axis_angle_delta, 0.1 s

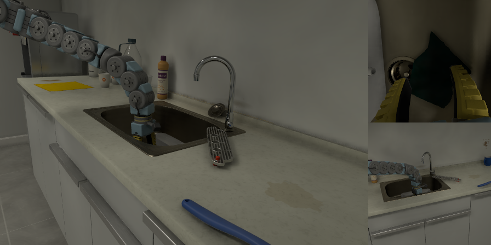R 496 -536 38, 4 -5 -100, -98 -22 -3, 67. Base. Camera -69 -1296 467, 68 67 -30, 71 -70 5

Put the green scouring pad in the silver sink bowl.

position: -0.1 0.0 4.1; rotation: 0.48 0.88 -0.07 0.8; gripper: 6.6
base: 0.0 0.0 0.0
